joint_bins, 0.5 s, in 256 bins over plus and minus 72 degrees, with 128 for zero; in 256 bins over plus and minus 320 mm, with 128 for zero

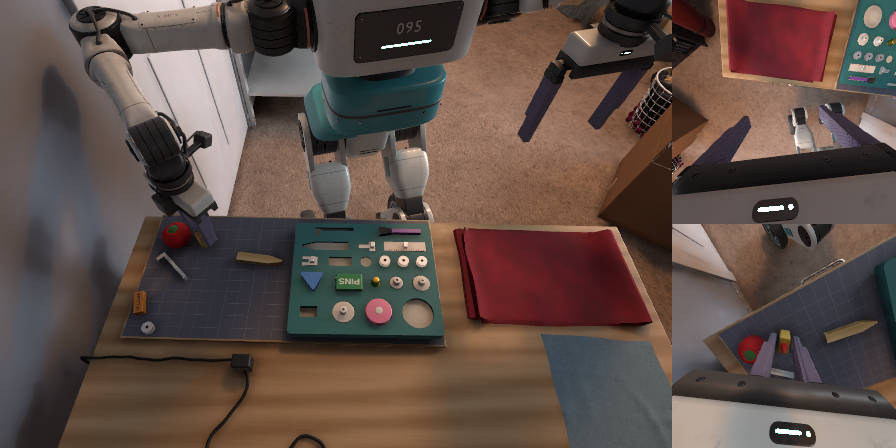R joints 84 98 -87 120 -91 87 -107, 313 -459 41, 0 0 -100, 77 63 0, 29. L joints 123 49 -93 110 -62 103 -117, 380 213 249, 0 0 -100, 0 -100 0, 128. Torso joints 229. Camera 786 -287 702, -55 13 -83, 23 97 0

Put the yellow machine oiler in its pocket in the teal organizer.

128 128 127 128 128 127 128 27 128 128 128 128 128 128 128 255 128
